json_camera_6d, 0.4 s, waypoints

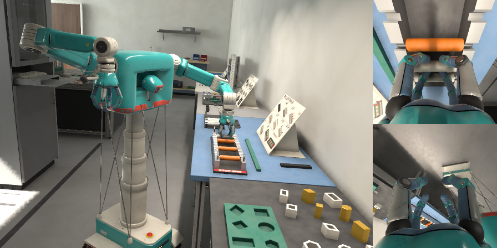R -293 -65 1099, -6 96 26, -2 -27 96, 42, tips 0 -28 123, 28 0 123, 0 27 123, -28 0 123. L 214 71 1642, -6 96 27, -74 14 -65, 29, tips 0 21 123, 21 0 122, 0 -22 123, -22 0 123. Base. Camera 559, 6 -96 -27
{"right": {"position": [-0.293, -0.065, 1.099], "rotation": [-0.998, -0.048, -0.039, -0.025, -0.266, 0.964], "gripper": 0.042, "thumb": [0.000, -0.028, 0.123], "index": [0.028, 0.000, 0.123], "middle": [0.000, 0.027, 0.123], "ring": [-0.028, 0.000, 0.123]}, "left": {"position": [0.214, 0.071, 1.642], "rotation": [0.667, 0.244, -0.704, -0.743, 0.140, -0.655], "gripper": 0.029, "thumb": [0.000, 0.021, 0.123], "index": [0.021, 0.000, 0.122], "middle": [0.000, -0.022, 0.123], "ring": [-0.022, 0.000, 0.123]}, "base": [0.000, 0.000, 0.000]}

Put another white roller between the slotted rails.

{"right": {"position": [-0.293, -0.065, 1.099], "rotation": [-0.998, -0.048, -0.039, -0.025, -0.266, 0.964], "gripper": 0.042, "thumb": [0.000, -0.027, 0.123], "index": [0.028, 0.000, 0.123], "middle": [0.000, 0.027, 0.123], "ring": [-0.027, 0.000, 0.123]}, "left": {"position": [0.214, 0.078, 1.644], "rotation": [0.667, 0.243, -0.704, -0.742, 0.141, -0.655], "gripper": 0.014, "thumb": [0.000, 0.015, 0.120], "index": [0.015, 0.001, 0.120], "middle": [0.000, -0.013, 0.119], "ring": [-0.016, 0.001, 0.120]}, "base": [0.000, 0.000, 0.000]}
